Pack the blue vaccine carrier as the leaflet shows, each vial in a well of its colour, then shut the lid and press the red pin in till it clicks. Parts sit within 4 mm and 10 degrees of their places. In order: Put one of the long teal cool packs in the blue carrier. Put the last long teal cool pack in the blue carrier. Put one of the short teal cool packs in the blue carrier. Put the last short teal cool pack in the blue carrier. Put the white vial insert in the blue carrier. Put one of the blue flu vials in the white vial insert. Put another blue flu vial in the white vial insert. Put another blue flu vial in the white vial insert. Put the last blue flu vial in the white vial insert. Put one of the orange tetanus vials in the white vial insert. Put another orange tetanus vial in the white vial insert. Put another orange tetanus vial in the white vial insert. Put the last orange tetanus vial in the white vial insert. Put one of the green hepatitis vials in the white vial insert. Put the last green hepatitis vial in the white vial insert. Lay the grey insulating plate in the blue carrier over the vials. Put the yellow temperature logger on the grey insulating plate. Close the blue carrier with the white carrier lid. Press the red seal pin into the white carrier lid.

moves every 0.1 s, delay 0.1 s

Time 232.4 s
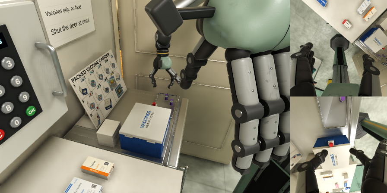C535 R523615441503597477595490470058t500461645i523601631m500537646r477603629e581506477 L522537295500600501469499595126t500576645i523426647m500426647r477426647e566463234

hold
R502499499501500500500
R502499499
hold
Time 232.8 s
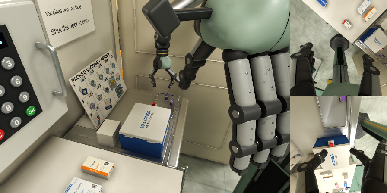C535 R523615441503597478595490470059t500461645i523601631m500537646r477603629e581506477 L522537295500600501469499595126t500576645i523426647m500426647r477426647e566463234

hold
hold
hold
hold
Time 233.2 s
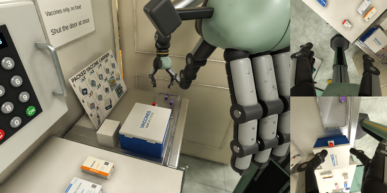C535 R523615441503597478595490470059t500461645i523601631m500537646r477603629e581506477 L522537295500600501469499595126t500576645i523426647m500426647r477426647e566463234

hold
hold
hold
hold
